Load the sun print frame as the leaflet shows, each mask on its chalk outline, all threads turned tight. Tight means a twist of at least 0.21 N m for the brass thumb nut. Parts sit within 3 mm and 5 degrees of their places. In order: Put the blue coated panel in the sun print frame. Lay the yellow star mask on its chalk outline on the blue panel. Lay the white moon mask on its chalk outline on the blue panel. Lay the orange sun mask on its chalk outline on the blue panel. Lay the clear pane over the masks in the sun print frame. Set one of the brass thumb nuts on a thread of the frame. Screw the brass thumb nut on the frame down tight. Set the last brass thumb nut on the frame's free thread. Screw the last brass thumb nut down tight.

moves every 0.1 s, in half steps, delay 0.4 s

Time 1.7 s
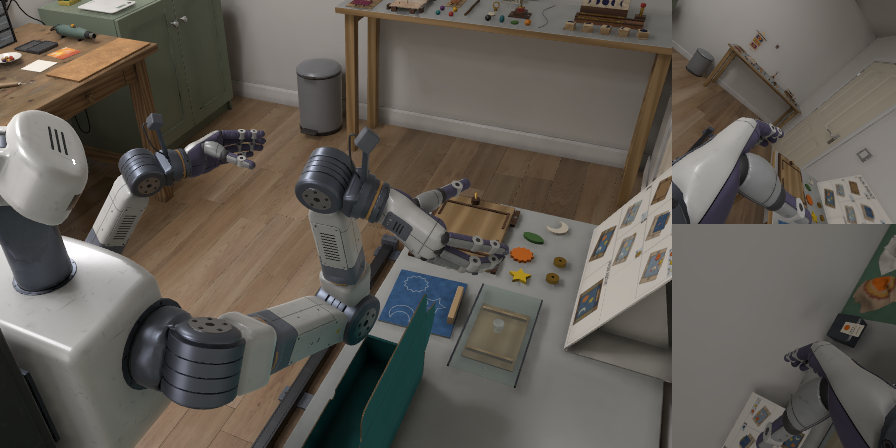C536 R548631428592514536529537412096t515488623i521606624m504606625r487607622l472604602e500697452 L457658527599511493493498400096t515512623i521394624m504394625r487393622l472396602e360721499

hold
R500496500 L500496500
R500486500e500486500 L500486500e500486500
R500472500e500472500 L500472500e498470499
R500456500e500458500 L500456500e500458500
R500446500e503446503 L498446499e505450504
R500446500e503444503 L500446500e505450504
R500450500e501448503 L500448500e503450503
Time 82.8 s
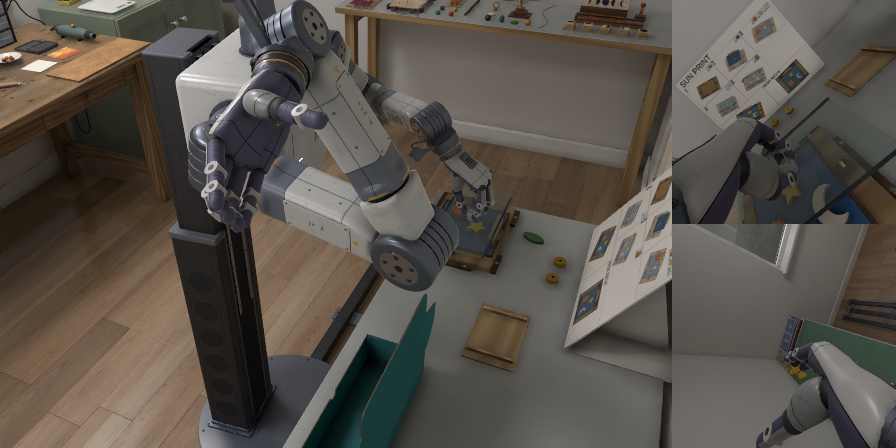C536 R483574374538495408423553465096t515488623i521606624m504606625r487607622l472604602e524636420 L573710546508600495419509558014t515467624i525439626m507438625r490457556l478458551e515677635

L500516504
hold
hold
hold
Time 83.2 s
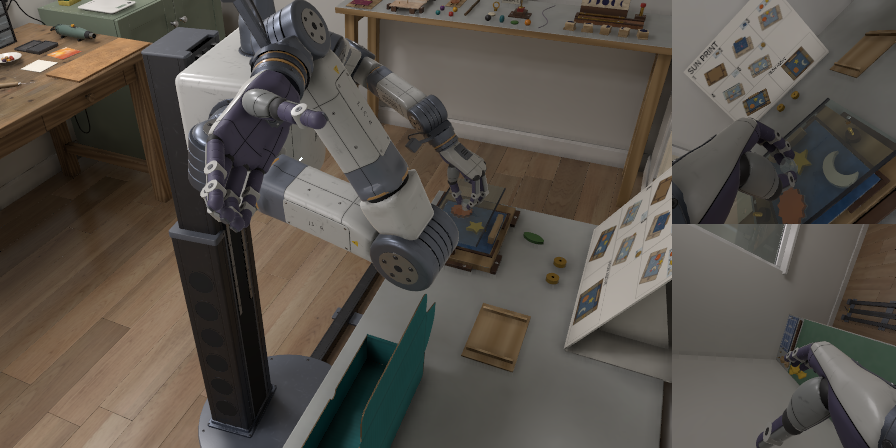C536 R483574374538495408423553465096t515488623i521606624m504606625r487607622l472604602e524636420 L573714557507600495419509558014t515467624i525439626m507438625r490457556l478458551e510661646

L501500498500498500500
L501504498497496501500
L503508499
L502510501
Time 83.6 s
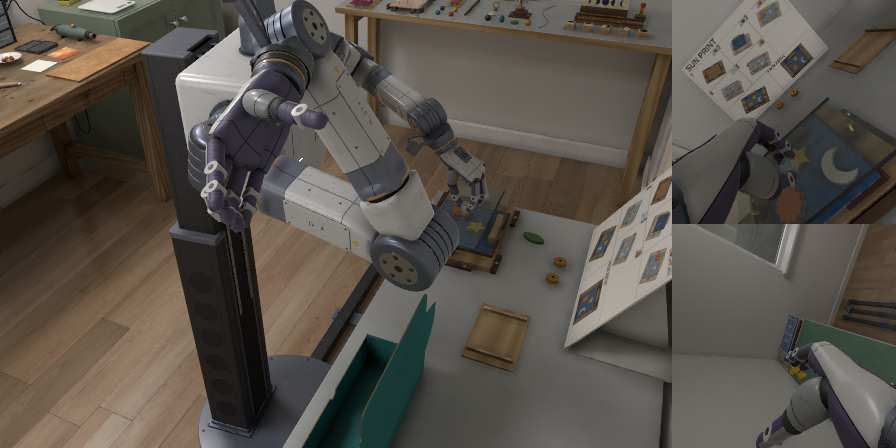C536 R483574374538495408423553465096t515488623i521606624m504606625r487607622l472604602e524636420 L573715558507600496419509558014t515467624i525439626m507438625r490457556l478458551e509662646

L500510500
L500510500
L500508500
L500508500t503485495
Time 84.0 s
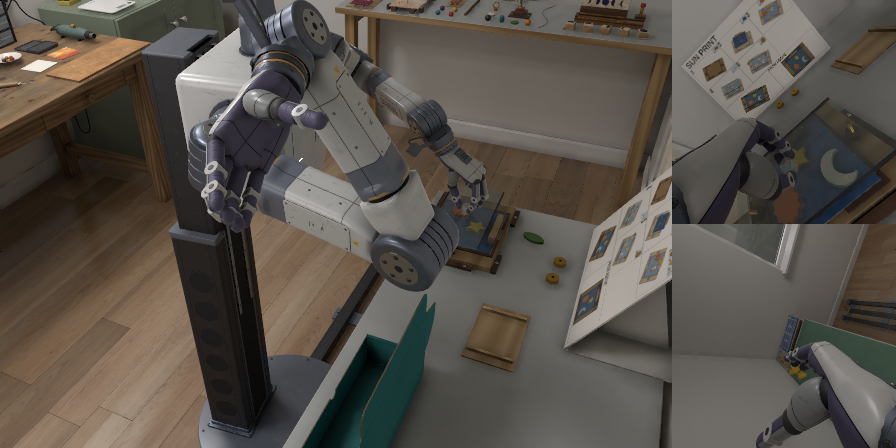C536 R483574374538495408423553465096t515488623i521606624m504606625r487607622l472604602e524636420 L573716557507600494418509556014t515467624i525439626m507438625r490457556l478458551e509663646

L498508499
L498510499
L500510500
L500510500
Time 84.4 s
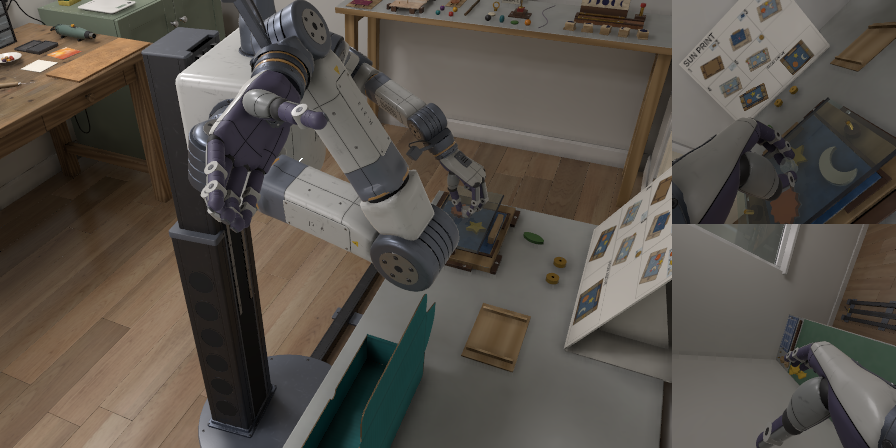C536 R483574374538495408423553465096t515488623i521606624m504606625r487607622l472604602e524636420 L574718557507600495418509556014t515467624i525439626m507438625r490457556l478458551e508665645

L500510500
L500508500
L500506500
L500504500
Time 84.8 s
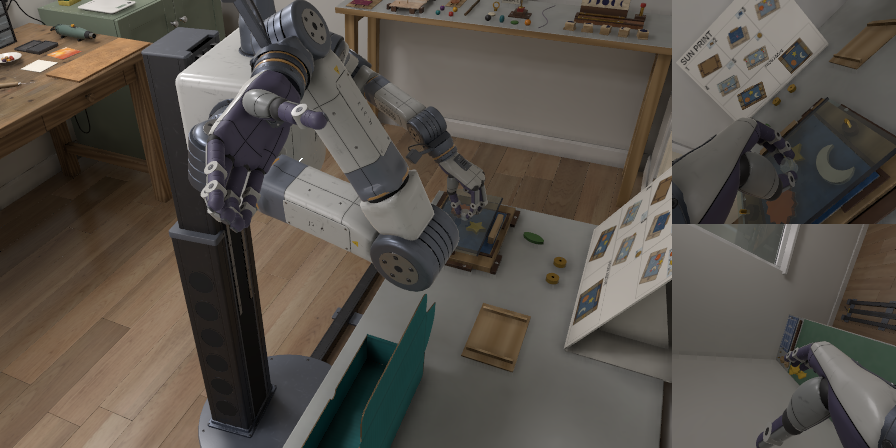C536 R483574374538495408423553465096t515488623i521606624m504606625r487607622l472604602e524636420 L573720557507600495418509556014t515467624i525439626m507438625r490457556l478458551e507666645

L500498500
hold
hold
hold
hold
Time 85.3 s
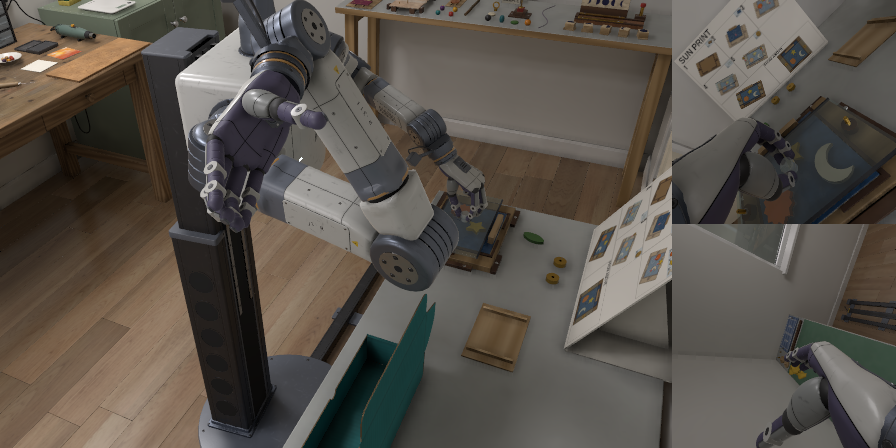C536 R483574374538495408423553465096t515488623i521606624m504606625r487607622l472604602e524636420 L573722557507600495418509556013t515467624i525439626m507438625r490457556l478458551e507667644

hold
L500500500t502487496m499506498
Lt501495499i499503499m500502499
Lt500501500i500499500m500499500
Lt500503500i500497500m500497500
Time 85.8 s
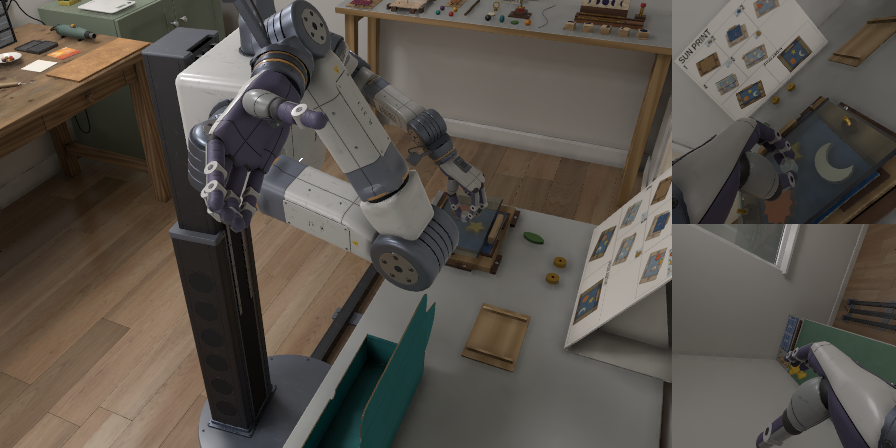C536 R483574374538495408423553465096t515488623i521606624m504606625r487607622l472604602e524636420 L573721557507600495418509556014t515467624i525439626m507438625r490457556l478458551e507667644

Lt500504500i500495500m500495500
Lt500508500i500491500m500491500r500502504l500501503
Li499493500m500494500r500501504
Lt500504500i499497500m500497500r500502507l501502506
Lr500500504l501501503
Lr500500504l500500503
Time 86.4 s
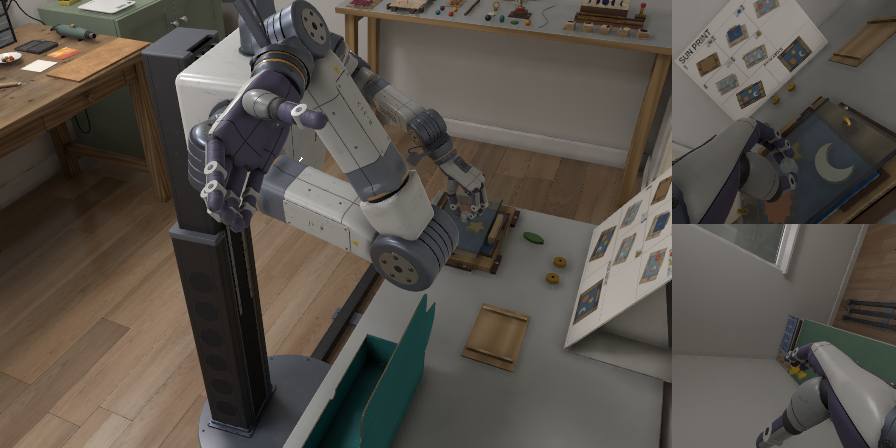C536 R483574374538495408423553465096t515488623i521606624m504606625r487607622l472604602e524636420 L573721557507600495418509556019t515470625i525436626m506436625r490457556l478458551e507667644

Lr500500502l500500502
L500488500r500500502
L501474498r500500502
L503460497l501500501
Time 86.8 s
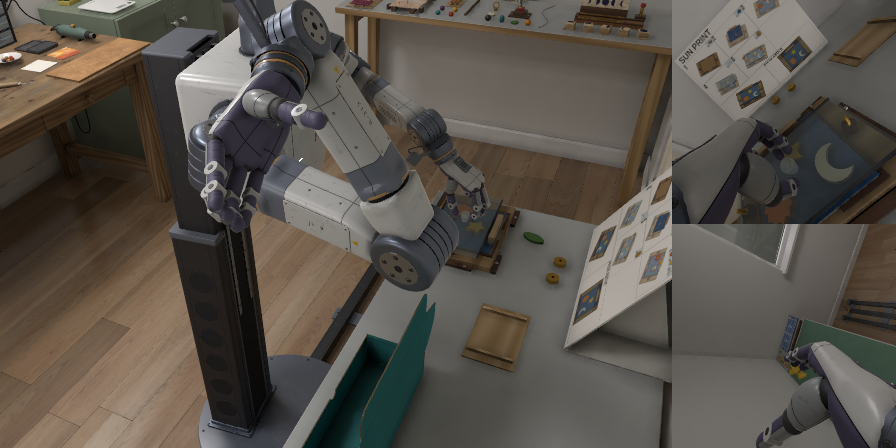C536 R483574374538495408423553465096t515488623i521606624m504606625r487607622l472604602e524636420 L573721557507600495418509556032t515476625i524430626m507430625r490459562l478460556e507667644

L509454493499498497500r500501501
L532464476496490490500r500501501l501500501
L558486459492478477500t500503500i500497500m500497500
L578506444484468470500l500501501
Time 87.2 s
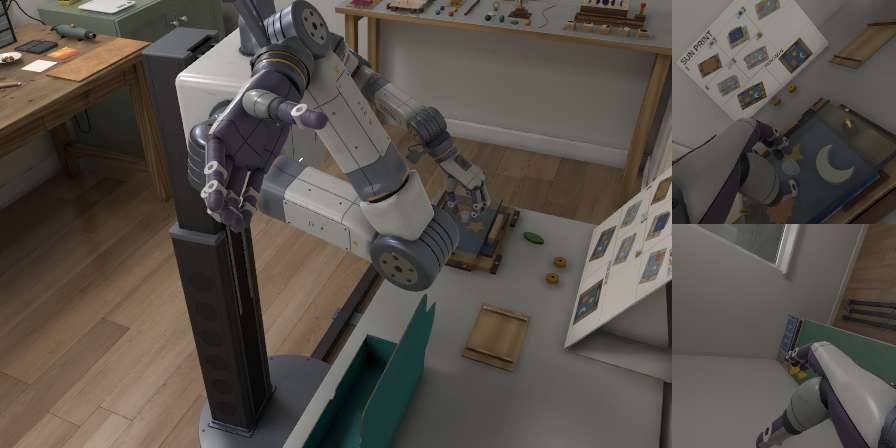C536 R483574374538495408423553465096t515488623i521606624m504606625r487607622l472604602e524636420 L573719557507600494418509556031t515476625i524430626m507430625r490459564l478460558e508666645

L585516436482460466500t500503500
L588520435480456474500
L591520432482456486500
L593520433482456497500
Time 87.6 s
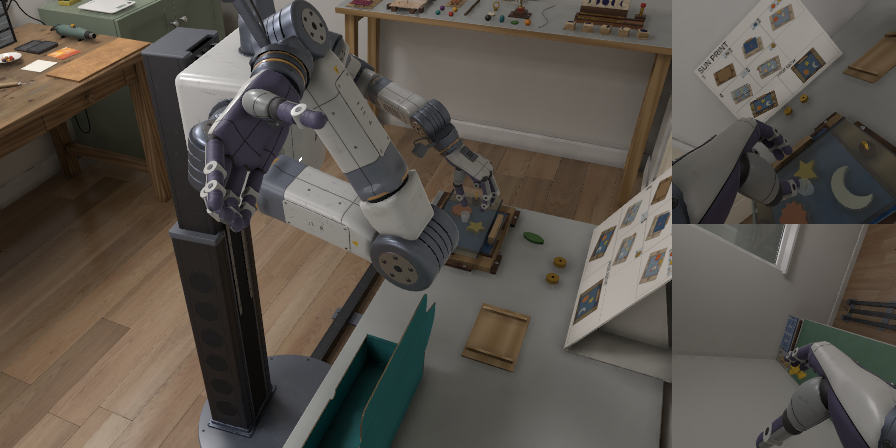C536 R483574374538495408423553465096t515488623i521606624m504606625r487607622l472604602e524636420 L580713553515599492415516550032t515477625i524430626m507429625r490460566l479460559e509672640

L595520433484458502500e546554353
L587518437488464504500e550532369
L580516443490470502500e551514389
L562512455493480501500
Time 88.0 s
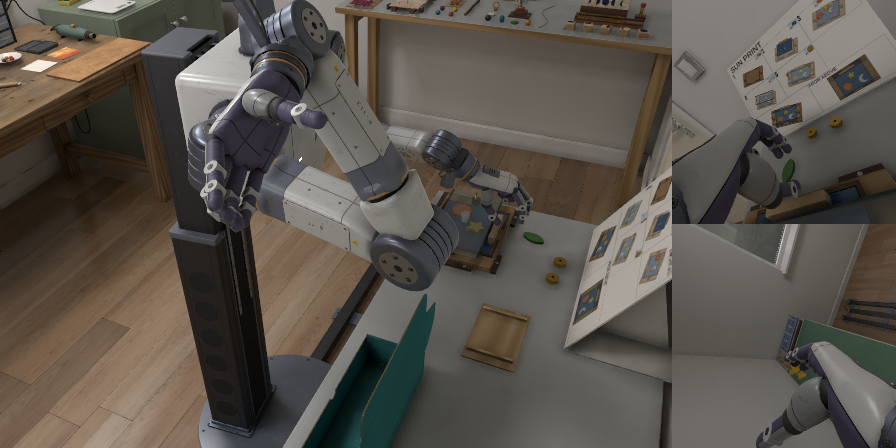C536 R483574374538495408423553465096t515488623i521606624m504606625r487607622l472604602e524636420 L598716540534593487409536521037t515479625i524427626m507427625r490460566l478461560e507697615

L544510467
L525506482
L511502494500498500500
hold
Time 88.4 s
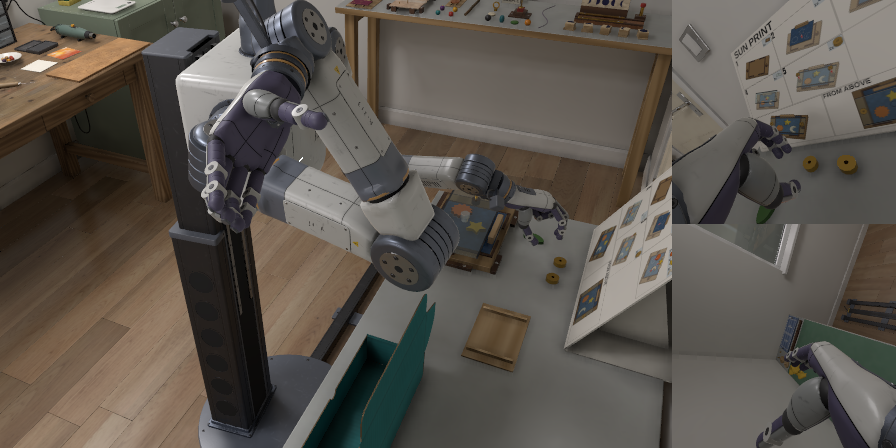C536 R483574374538495408423553465096t515488623i521606624m504606625r487607622l472604602e524636420 L615719528535593487406534495037t515479625i524427626m507427625r490460566l478461560e517705588

hold
hold
L502508501504502510500
L504516502507502520500
